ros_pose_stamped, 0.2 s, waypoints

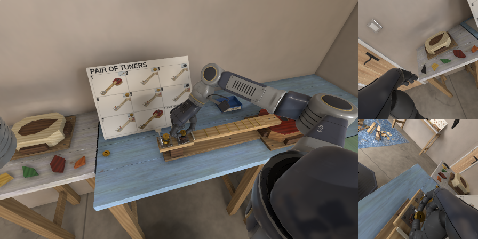R 452 -278 899, 1 0 -100, 9 100 0, 8, tips 19 31 106, 19 62 108, 6 45 63, -10 42 56, -22 41 51. L 424 388 1068, 0 0 -100, -100 0 0, 96, tips 15 12 123, 21 -106 124, 4 -106 125, -13 -107 122, -28 -104 102. Base. Camera 103 -45 1370, 62 -39 -68, -53 -85 0
right_pose: {position: {x: 0.4516, y: -0.2778, z: 0.8988}, orientation: {x: 0.044, y: 0.999, z: -0.001, w: 0.006}}
right_gripper: {position: 0.0079}
right_thumb: {thumb_x: 0.0185, thumb_y: 0.0305, thumb_z: 0.1063}
right_index: {index_x: 0.0187, index_y: 0.0622, index_z: 0.1080}
right_middle: {middle_x: 0.0065, middle_y: 0.0447, middle_z: 0.0630}
right_ring: {ring_x: -0.0097, ring_y: 0.0423, ring_z: 0.0563}
right_little: {little_x: -0.0217, little_y: 0.0413, little_z: 0.0512}
left_pose: {position: {x: 0.4238, y: 0.3883, z: 1.0679}, orientation: {x: -0.707, y: 0.707, z: 0.001, w: 0.000}}
left_gripper: {position: 0.0960}
left_thumb: {thumb_x: 0.0151, thumb_y: 0.0120, thumb_z: 0.1231}
left_index: {index_x: 0.0211, index_y: -0.1057, index_z: 0.1242}
left_middle: {middle_x: 0.0040, middle_y: -0.1062, middle_z: 0.1253}
left_ring: {ring_x: -0.0125, ring_y: -0.1069, ring_z: 0.1216}
left_little: {little_x: -0.0281, little_y: -0.1044, little_z: 0.1022}
base: {forward: 0.0000, left: 0.0000, turn_left: 0.000}

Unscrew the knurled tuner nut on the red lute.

right_pose: {position: {x: 0.4524, y: -0.2758, z: 0.8989}, orientation: {x: -0.171, y: 0.985, z: 0.002, w: 0.004}}
right_gripper: {position: 0.0000}
right_thumb: {thumb_x: 0.0173, thumb_y: 0.0353, thumb_z: 0.1035}
right_index: {index_x: 0.0193, index_y: 0.0553, index_z: 0.1050}
right_middle: {middle_x: 0.0065, middle_y: 0.0440, middle_z: 0.0635}
right_ring: {ring_x: -0.0098, ring_y: 0.0425, ring_z: 0.0561}
right_little: {little_x: -0.0214, little_y: 0.0411, little_z: 0.0514}
left_pose: {position: {x: 0.4239, y: 0.3884, z: 1.0676}, orientation: {x: -0.707, y: 0.707, z: 0.001, w: 0.000}}
